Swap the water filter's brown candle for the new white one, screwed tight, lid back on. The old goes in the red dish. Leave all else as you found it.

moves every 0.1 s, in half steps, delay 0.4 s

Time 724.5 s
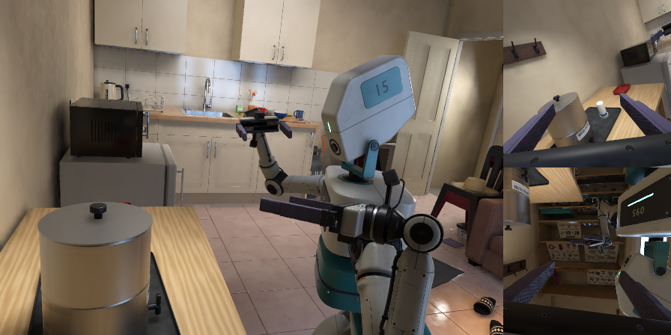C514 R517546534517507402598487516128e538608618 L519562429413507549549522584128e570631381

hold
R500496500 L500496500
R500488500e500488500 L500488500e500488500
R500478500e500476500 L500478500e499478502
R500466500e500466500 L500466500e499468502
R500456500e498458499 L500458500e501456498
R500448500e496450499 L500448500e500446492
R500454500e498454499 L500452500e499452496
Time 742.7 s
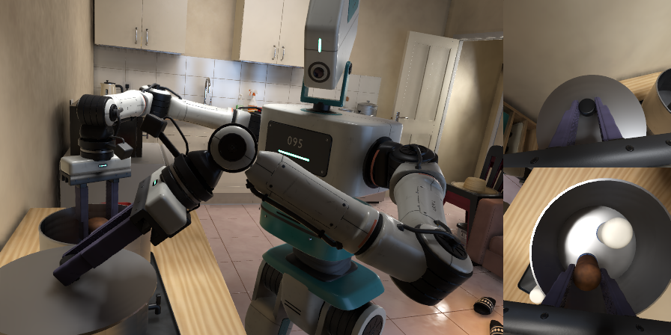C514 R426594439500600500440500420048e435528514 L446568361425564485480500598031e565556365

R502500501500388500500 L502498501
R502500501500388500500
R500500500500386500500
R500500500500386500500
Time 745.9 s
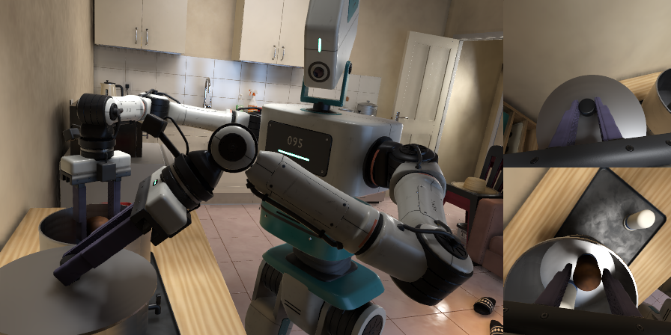C514 R426594439500600500572500569059e434532513 L446568361425564485480500598031e565556365

R500498500499618502500
R500500500500620500500
R500502500500620500500
R500500500500618500500e502488501
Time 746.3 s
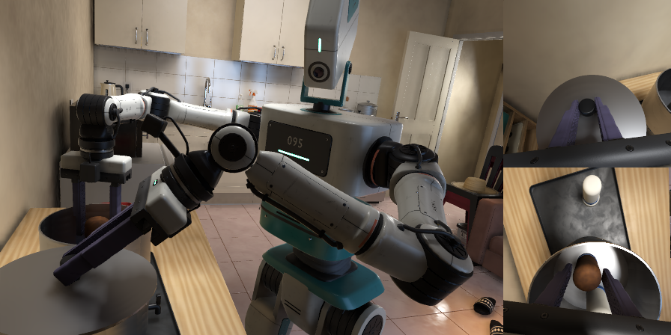C514 R426594439500600500599500487059e434531513 L446568361425564485480500598031e565556365

R502500501500618500500
R500498500499618502500
R500500500500618500500
R500500500500618500500
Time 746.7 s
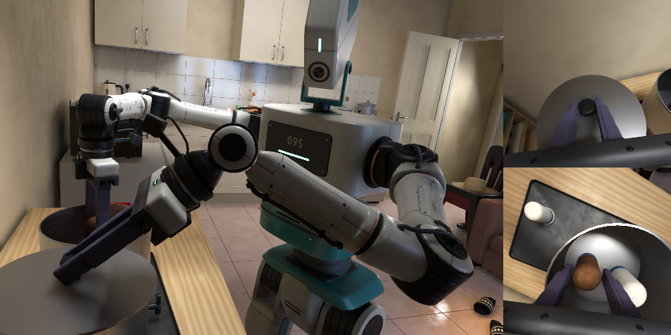C514 R426594439500600500552500414059e434530513 L446568361425564485480500598031e565556365

R499500502500610500460
R500500500500568500460
R500498500500524500460
R500500500500504500460
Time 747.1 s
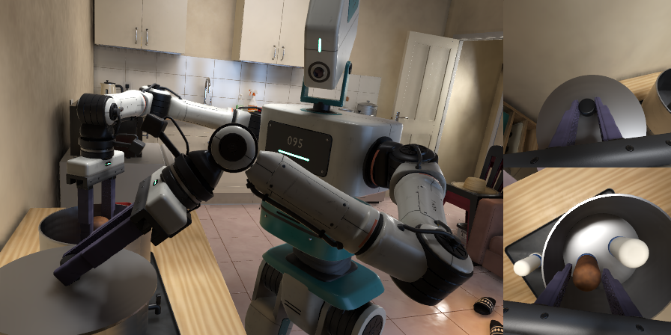C514 R426594439500600500466500406059e435528513 L446568361425564485480500598031e565556365

R500500500500500500490
R500498500500500500490
R500498500500500500490
hold
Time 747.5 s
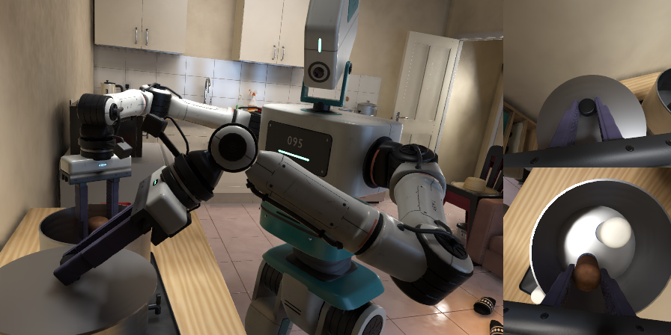C514 R426594439500600500430500428049e435528514 L446568361425564485480500598031e565556365

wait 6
R502498501
hold
hold
R502496501500452500500
R502496501500404500500
R500496500500388500500
R500496500500388500500e500500500
R502496501500388500500
R502496501500386500500
R502496501500386500500
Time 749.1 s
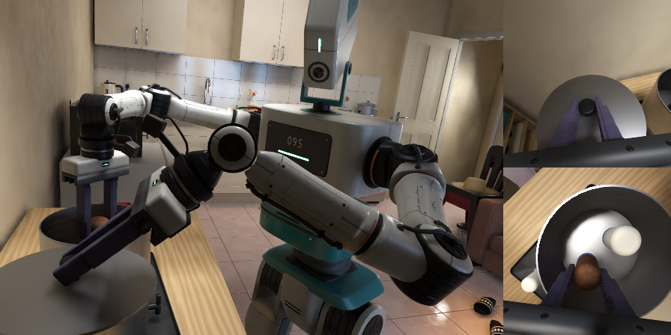C514 R426594439500600500460500409049e435528514 L446568361425564485480500598031e565556365

R502496501500388500500
R500496500500388500500
R500496500500386500500
R500496500500386500500
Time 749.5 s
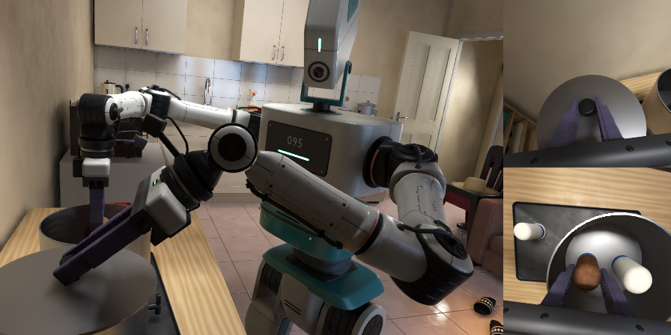C514 R426594439500600500542500409049e435529514 L446568361425564485480500598031e565556365

R500496500500388500500
R500496500500388500500e501498498
R500496500500388500500
R500496500500386500500
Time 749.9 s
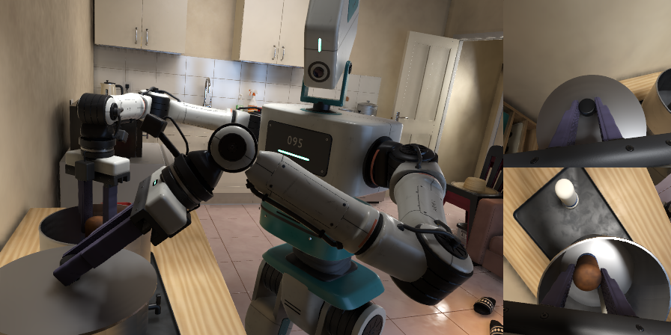C514 R426594439500600500596500472049e434531514 L446568361425564485480500598031e565556365

R499496502500386500500
R500496500500388500500
R502496501500388500500
R502496501500386500500
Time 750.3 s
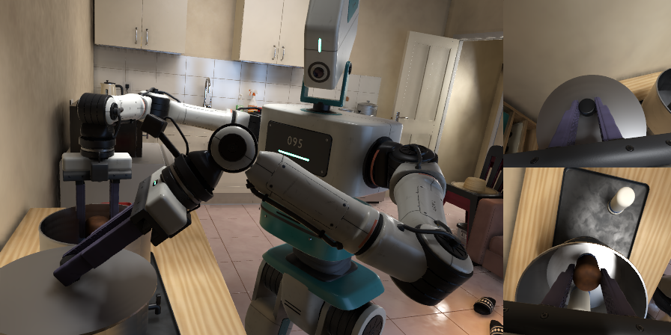C514 R426593439500600500584500554049e434531514 L446568361425564485480500598031e565556365

R502496501500386500500
R502496501500388500500e501496498
R502496501500396500510
R502496501500434500500
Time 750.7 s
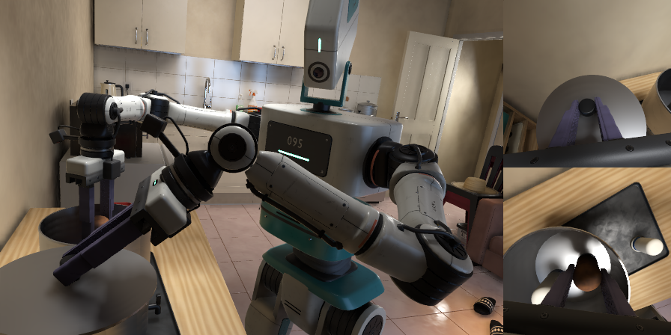C514 R426593439500600500515500599049e434533514 L446568361425564485480500598031e565556365

R502498501500476500500
hold
R500502500500508500500
R500502500500550500500
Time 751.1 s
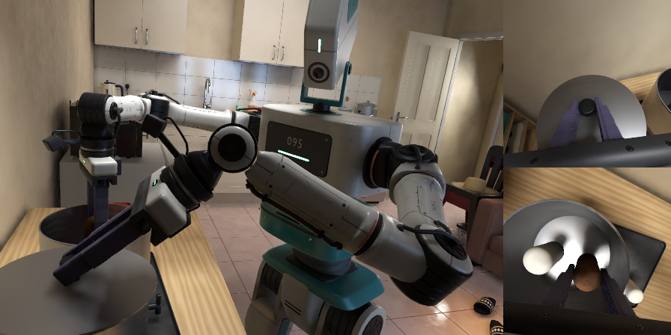C514 R426593439500600500437500578049e434533514 L446568361425564485480500598031e565556365

R499500502500594500500
R499498502500614500500
R500500500500618500500
R500500500500620500500
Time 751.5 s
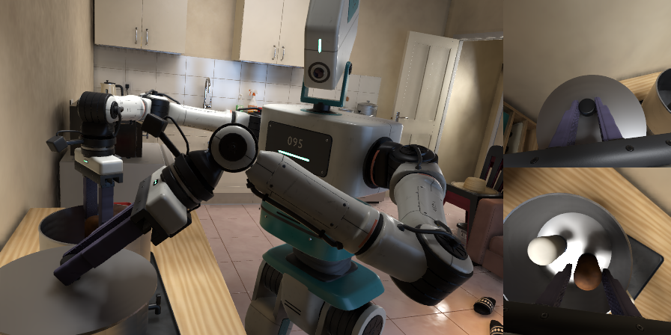C514 R426593439500600500431500572059e434533514 L446568361425564485480500598031e565556365

R500500500500620500500e501490502
R500500500500618500500
R500500500500618500500
R500500500500618500500
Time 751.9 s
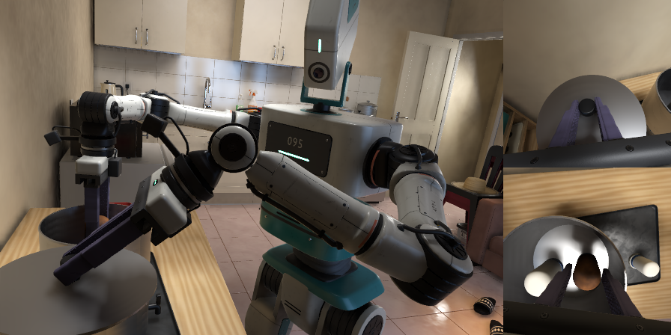C514 R426593439500600500502500600059e434533514 L446568361425564485481500598031e565556365

R500500500500618500500
R502500501498618499500
R502500501498618501500
R500500500500618500500e502488501
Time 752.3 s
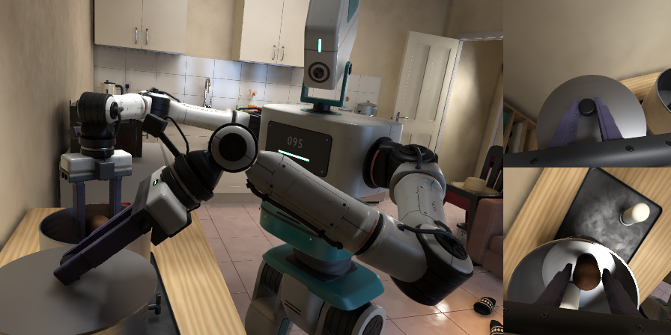C514 R426593439500600501580500561059e434531513 L446568361425564485480500598031e565556365

R500498500500618500500
R500498500500618500500
R500500500500618500500
R499500502500618500500
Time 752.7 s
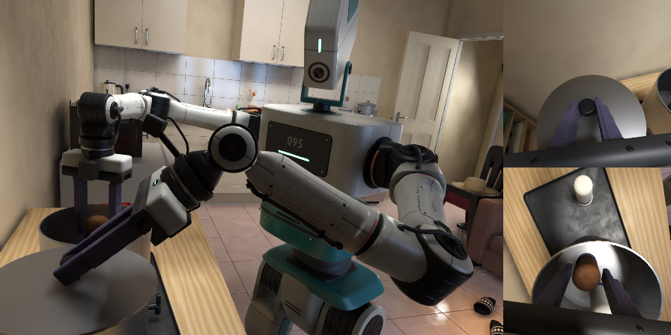C514 R426593439500600500597500476059e434531514 L446568361425564485481500598031e565556365

R500500500500618500500
R500500500500618500500
R500500500500610500460
R500500500500568500460
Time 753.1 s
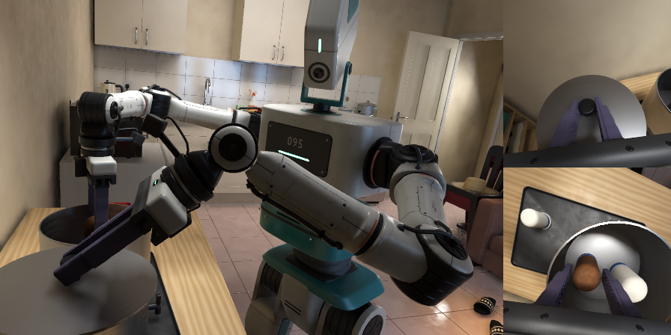C514 R426593439500600500542500409059e435529514 L446568361425564485480500598031e565556365

R500498500500524500460
hold
R500500500500500500460
R500500500500500500490
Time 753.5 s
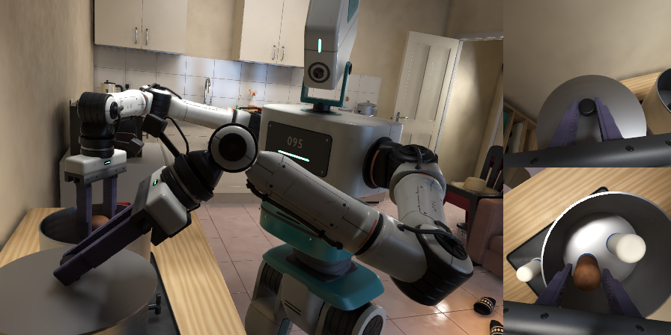C514 R426593439500600500458500409059e435528514 L446568361425564485480500598031e565556365

R500500500500500500490
R500500500500500500490
hold
hold
hold
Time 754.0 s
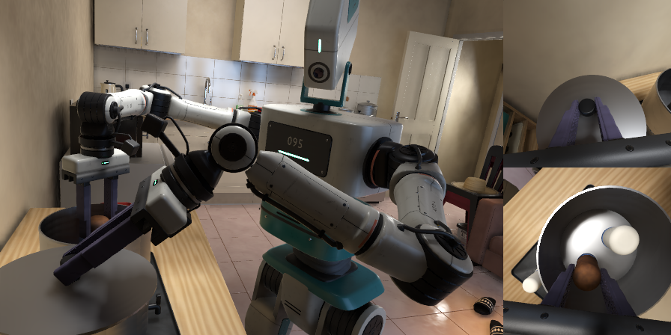C514 R426593439500600500448500414049e435528514 L446568361425564485480500598031e565556365

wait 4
R500502500
hold
hold
R500502500500452500500
R500502500500404500500
R500502500500388500500e500500500
R500502500500388500500
R500502500500386500500
R500502500500386500500
R500502500500388500500
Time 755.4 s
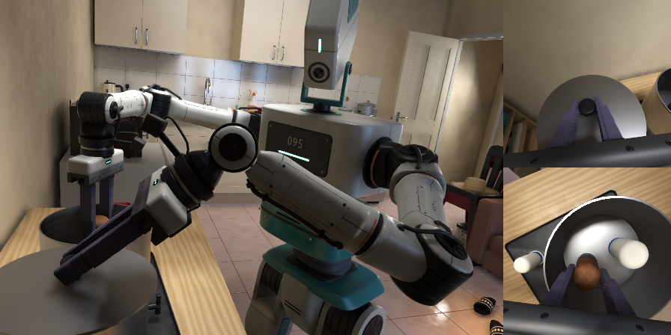C514 R426593439500600500481500402049e435529514 L446568361425564485481500598031e565556365

R500502500500388500500
R500502500500386500500
R500502500500386500500
R501502498500386500500
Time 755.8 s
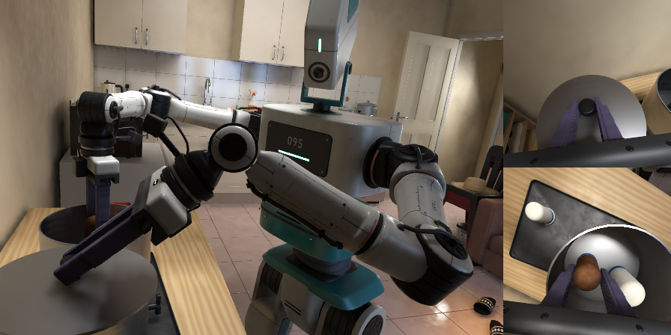C514 R426593439500600500569500428049e435529514 L446568361425564485480500598031e565556365

R501502498500388500500
R502502499500388500500e501496498
R502502499500386500500
R502502499500386500500
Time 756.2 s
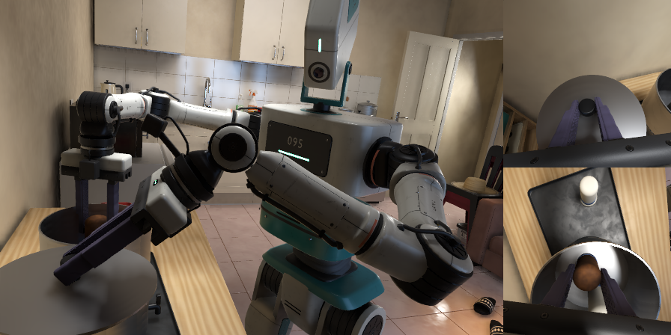C514 R426593439500600500600500505049e434531514 L446568361425564485480500598031e565556365

R502502501500386500500
R502502501500386500500
R502502499500386500500
R502502501500388500500
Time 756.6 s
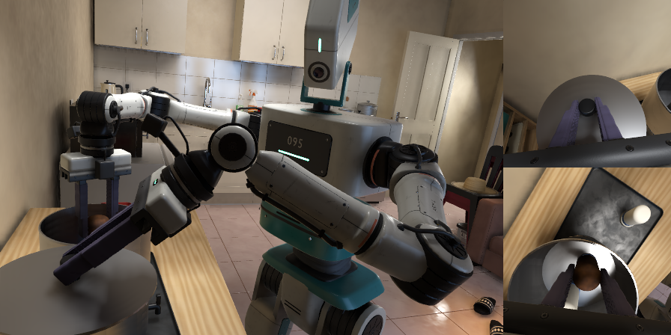C514 R426593439500600500562500578049e434531513 L446568361425564485480500598031e565556365

R502502501500388500500
R502502501500386500500
R502502501500394500510
R502502501500434500500
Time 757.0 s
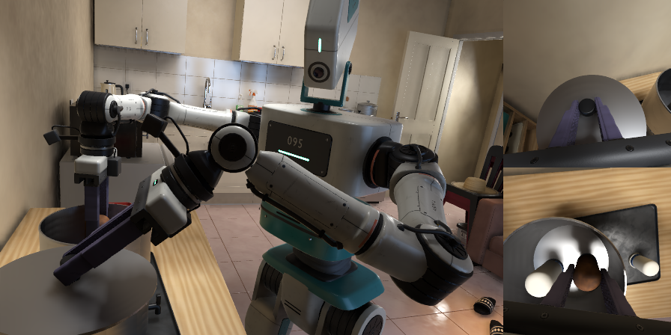C514 R426592439500600500482500598049e434532513 L446568361425564485480500598031e565556365

hold
R502502501500496500500
R500500500500508500500
R500498500500550500500
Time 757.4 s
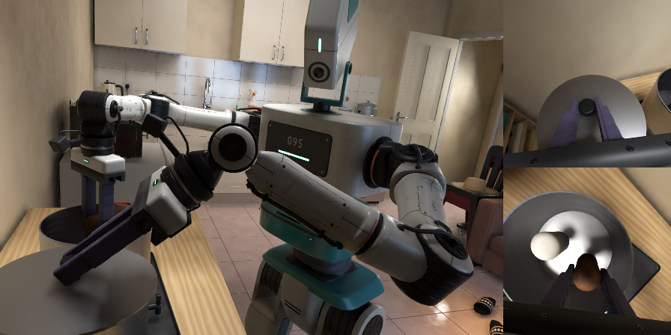C514 R426592439500600500418500557049e434533513 L446568361425564485480500598031e565556365

R500498500500594500500e501490502
R500500500500614500500
R500500500500618500500
R500500500500620500500
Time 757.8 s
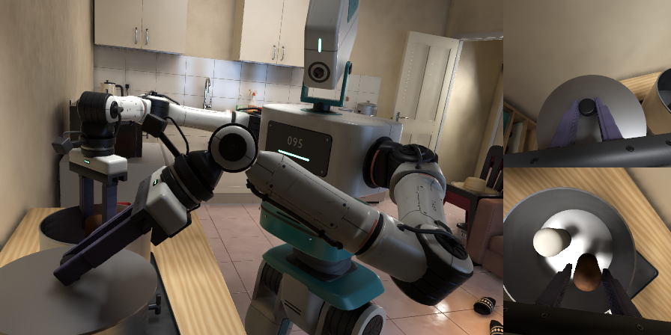C514 R426593439500600500419500559059e434534513 L446568361425564485480500598031e565556365

R500500500500620500500
R502500501500618500500
R500500500500618500500
R500500500500618500500
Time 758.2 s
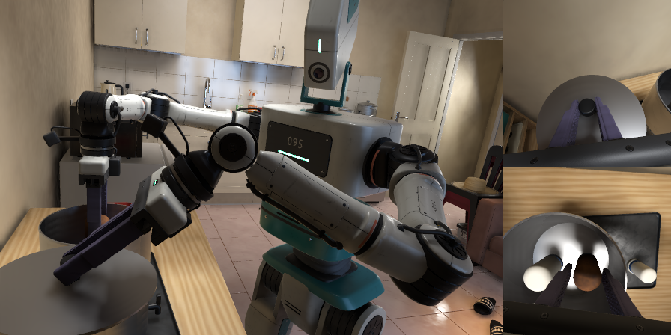C514 R426593439500600500491500600059e434532513 L446568361425564485480500598031e565556365

R500500500499618502500e501490504
R500498500499618502500
R500498500498618499500
R500500500498618499500
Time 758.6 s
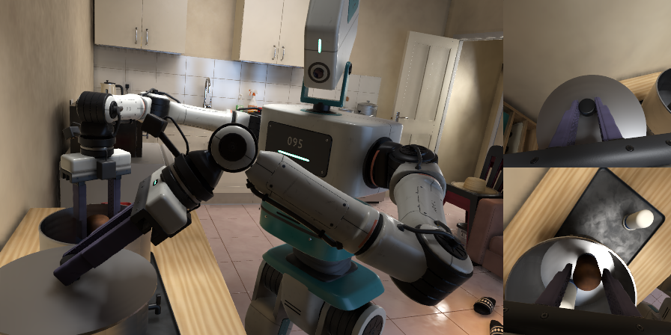C514 R426593439500600501572499569059e434532513 L446568361425564485480500598031e565556365

R499500502500618500500
R502500501500618500500
R500500500500618500500
R500500500500618500500e502488501
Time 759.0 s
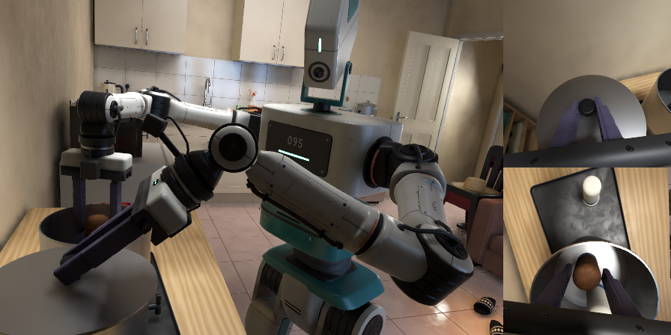C514 R426593439500600500599500487059e434530513 L446568361425564485480500598031e565556365

R500500500500618500500
R500500500500618500500
R500500500500610500460
R500500500500568500460
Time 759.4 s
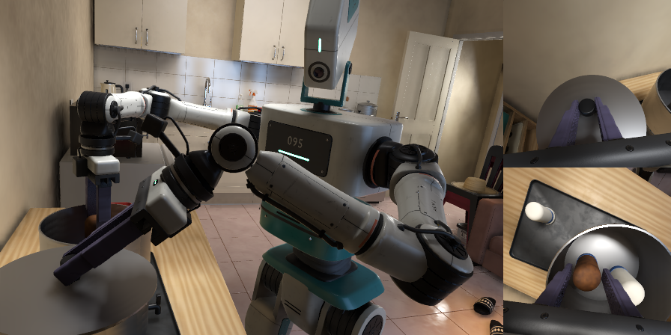C514 R426593439500600500552500415059e434530514 L446568361425564485480500598031e565556365

R502500501500524500460
R500500500500504500460
R500500500500500500490
R500500500500500500490
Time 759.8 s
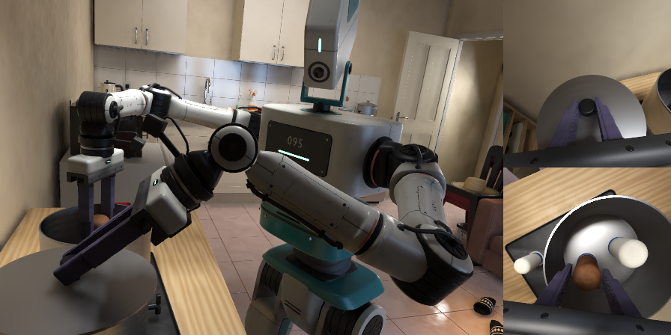C514 R426593439500600500479500402059e435528514 L446568361425564485480500598031e565556365

R500500500500500500490
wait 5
R500498500500452500500
R500498500500404500500
R500498500500388500500
R500498500500388500500
R500498500500388500500
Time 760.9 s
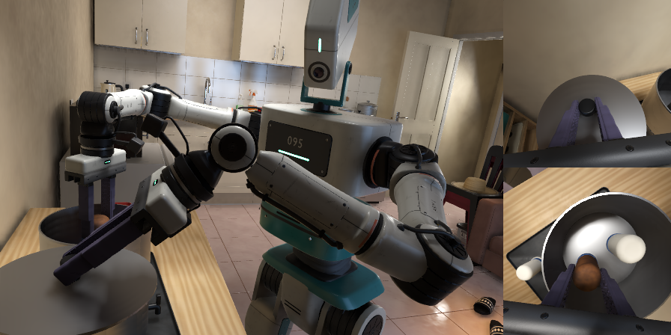C514 R426593439500600500468500405048e435528514 L446568361425564485480500598031e565556365

R500498500500388500500e501498498
R500498500500386500500
R500498500500386500500
R500498500500388500500
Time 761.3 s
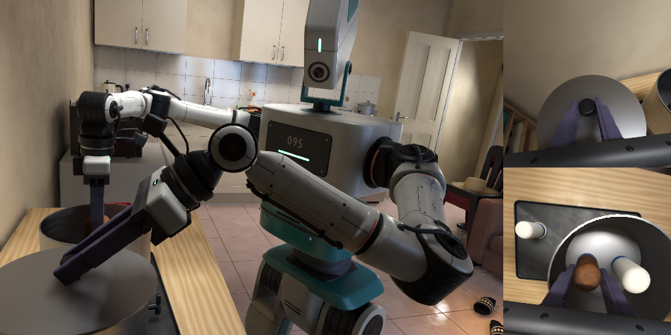C514 R426593439500600500544500410048e434529514 L446568361425564485480500598031e565556365

R500498500500388500500
R500498500500386500500
R502498499500386500500
R502498499500388500500
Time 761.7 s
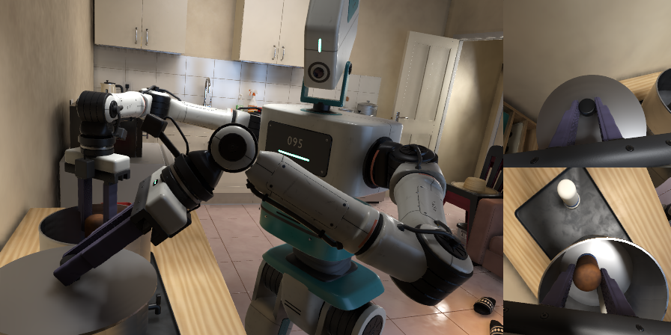C514 R426593439500600500597500474048e434530514 L446568361425564485480500598031e565556365

R502498501500388500500
R502498501500386500500
R502498501500386500500e500498500
R502498501500386500500
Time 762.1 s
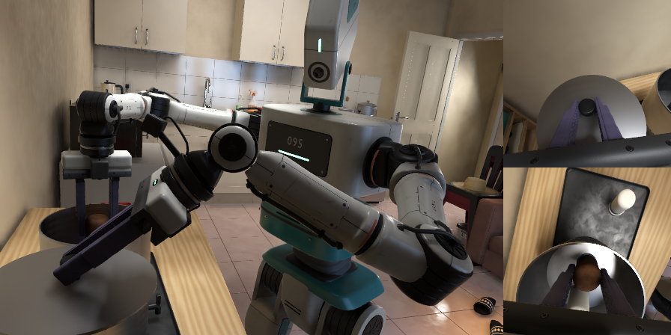C514 R426592439500600500583500556048e434532513 L446568361425564485480500598031e565556365

R502498501500388500500
R502498501500388500500
R502498501500386500500
R502498501500386500500
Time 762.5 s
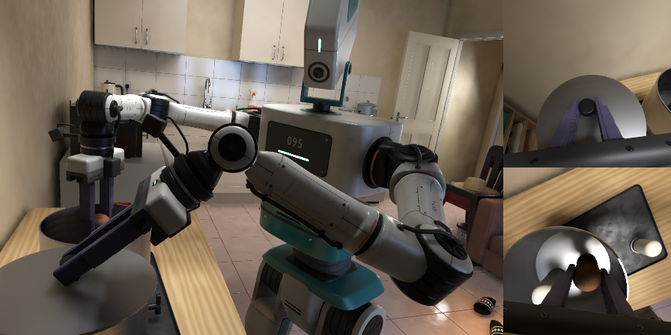C514 R426592439500600500512500599048e434532513 L446568361425564485481500598031e565556365

R502496501500396500500
R502492501500434500500
R500488500
R500490500
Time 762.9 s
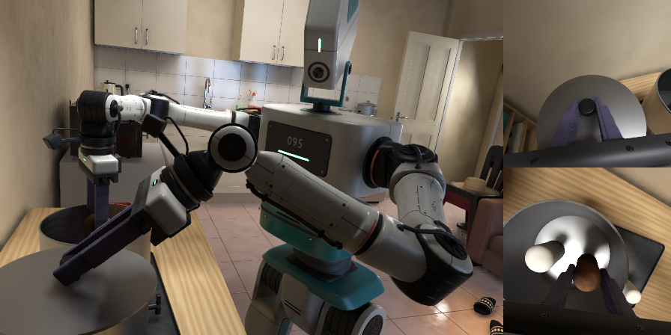C514 R426592439500600500433500575048e434533513 L446568361425564485481500598031e565556365

hold
hold
R500486500
R500468500
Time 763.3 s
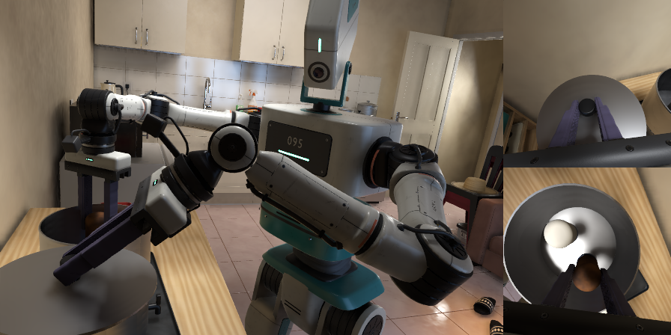C514 R426591439500600500406500533048e434533513 L446568361425564485480500598031e565556365

R500438500500510500500
R502416501500520500500e509456490
R500396500500526500500e515444486
R493392508502530501500e519440487
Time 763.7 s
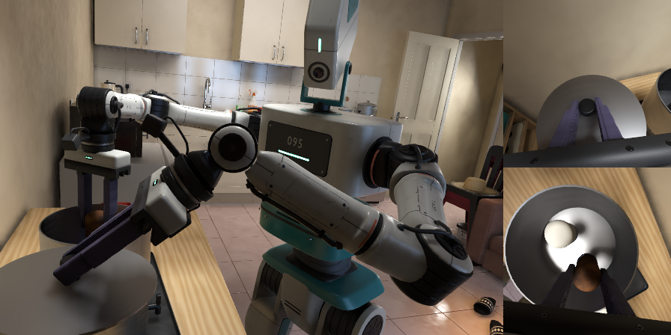C514 R426590439500600500406500533048e434533513 L446568361425564485480500598031e565556365

R471410535508534502500e518438501
R444440567513536506500e515440521
R431476592516540509500e508452542
R430502606517542512500e502470555
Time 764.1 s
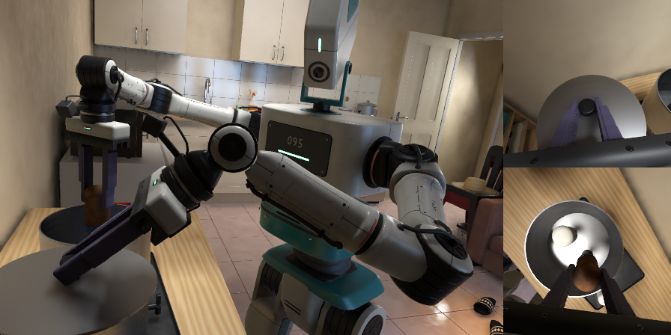C514 R426573439500600500411500545048e436524511 L446568361425564485480500598031e565556365

R443520614517544513500e499480566
R454532618517548513500e495494572
R466540619516552515500e494508575
R472544619515554519500e495516578
